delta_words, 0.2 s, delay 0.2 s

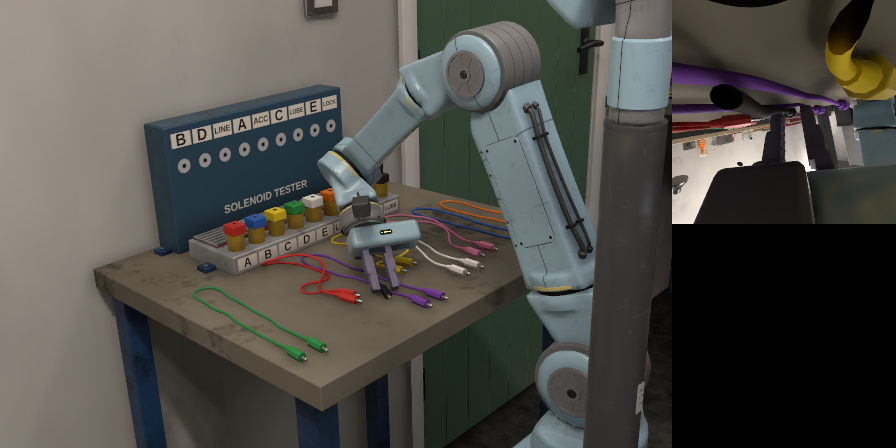R 36 487 1066, 18 70 -69, 97 -1 24, 17. Camera 504, -2 34 94, 100 5 0

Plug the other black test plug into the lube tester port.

R down 4 near 1 tipaway 0 close 17
